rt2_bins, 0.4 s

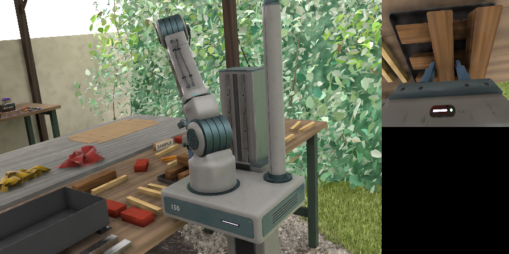R -203 -273 70, 0 0 -100, -100 9 0, 50. Base. Camera 952 686 585, -74 -63 -24, -63 77 -9

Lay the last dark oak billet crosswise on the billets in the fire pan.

0 128 127 141 128 128 127 140 128 128 128
